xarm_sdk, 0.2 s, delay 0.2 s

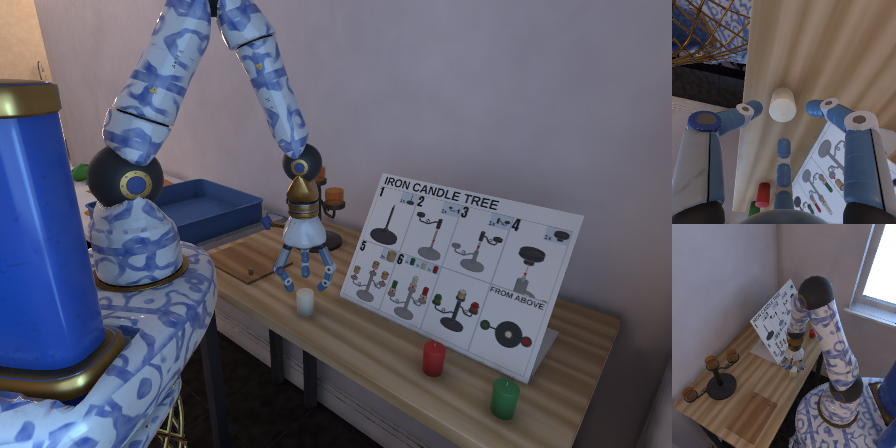R 205 -286 79, 1 0 -100, 65 -76 1, 56, tips 0 -36 146, 32 18 146, -31 18 146. Base. Camera -545 -432 511, 92 10 -37, 11 -99 1
arm.set_servo_cartesian([205.3, -285.5, 78.8, 179.6, -0.2, 40.5])
arm.set_gripper_position(337)
arm.move_thumb(0.0, -35.9, 146.3)
arm.move_index(31.8, 18.0, 145.9)
arm.move_middle(-31.2, 18.0, 146.3)
base.move(0.0, 0.0, 0.0)

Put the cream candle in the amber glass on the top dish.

arm.set_servo_cartesian([204.7, -284.9, 65.5, 179.7, -0.1, 40.0])
arm.set_gripper_position(278)
arm.move_thumb(0.0, -30.1, 146.3)
arm.move_index(27.7, 15.8, 145.9)
arm.move_middle(-25.7, 15.2, 146.3)
